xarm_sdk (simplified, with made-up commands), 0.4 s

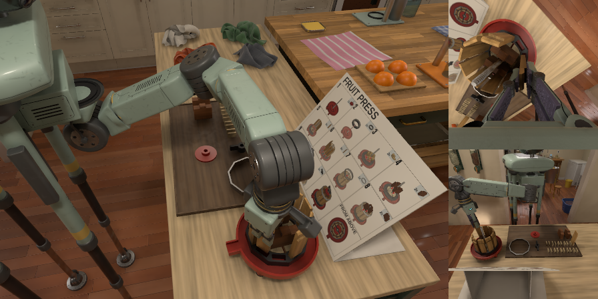R 501 -470 177, 10 10 -99, -90 -42 -13, 11. Base. Camera 301 -699 702, 30 64 -71, 91 -42 0
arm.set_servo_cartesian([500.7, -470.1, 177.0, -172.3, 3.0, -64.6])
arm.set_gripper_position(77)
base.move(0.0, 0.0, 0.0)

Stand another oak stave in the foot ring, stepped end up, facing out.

arm.set_servo_cartesian([500.9, -468.4, 168.2, -172.6, 3.6, -64.2])
arm.set_gripper_position(1)
base.move(-0.1, 0.1, 0.0)
